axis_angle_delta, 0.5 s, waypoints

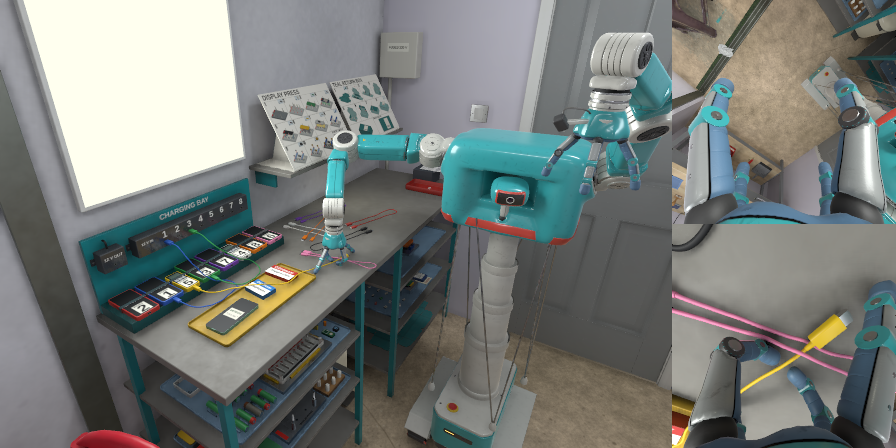R 375 -478 -1, 0 0 -100, 17 98 0, 16, tips 0 -15 111, 96 0 108, 0 14 111, -94 0 111. L 538 219 488, 0 -1 -100, 0 -100 1, 126, tips 0 73 123, 73 0 123, 0 -73 123, -73 0 123. Base. Camera 1412 236 741, -75 -51 -42, -56 83 -2

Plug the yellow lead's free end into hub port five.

right position: 0.0 0.0 -0.1; rotation: -0.54 0.50 0.68 0.2; gripper: 0.1; thumb: 0.0 0.8 0.0; index: 0.0 0.0 0.0; middle: 0.0 -0.8 0.0; ring: -0.3 0.0 -0.3
left position: 0.0 0.0 0.0; rotation: 0.90 0.43 -0.06 0.3; middle: 0.0 0.0 0.0
base: -0.1 0.0 -0.1
